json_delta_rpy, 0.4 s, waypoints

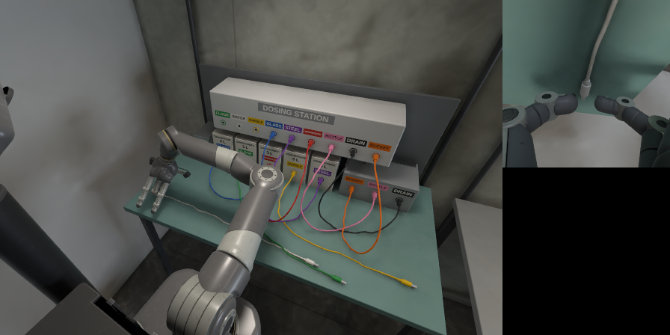R 406 537 869, -16 34 -92, -94 -32 4, 20, tips 0 -23 158, 30 125 157, 0 21 160, -30 124 157. Base. Camera -73 -213 1648, 65 40 -65, 50 -86 -2

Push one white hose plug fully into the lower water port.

{"arm": {"position": {"x": -1.7, "y": -5.3, "z": -29.2}, "rotation": {"roll": 0.0, "pitch": 0.0, "yaw": -2.3}, "thumb": {"thumb_x": 0.0, "thumb_y": -0.3, "thumb_z": 0.2}, "index": {"index_x": 0.0, "index_y": 0.5, "index_z": -0.3}, "middle": {"middle_x": 0.0, "middle_y": -0.1, "middle_z": 0.0}, "ring": {"ring_x": 0.0, "ring_y": 0.5, "ring_z": 0.0}}, "base": {"forward": 0.2, "left": 0.0, "turn_left": 0.0}}
